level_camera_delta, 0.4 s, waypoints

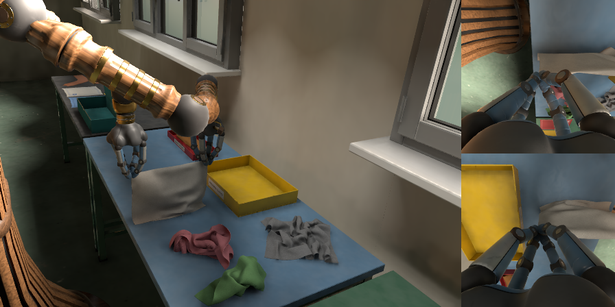R -53 616 1337, 4 100 -8, -96 6 27, 4, tips 0 -9 181, 12 -1 181, 0 14 180, -8 3 183. L -313 615 1195, 4 100 -8, 29 6 96, 4, tips 0 13 180, 6 1 182, -2 -11 181, -14 0 180. Base. Camera 808, 2 40 92, 100 -6 0

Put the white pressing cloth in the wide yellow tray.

R445613599480500488496t500512493i484501491m500485493r519498490 L447614600479500489496t500490495i484499491m503517490r514500492 B500500500
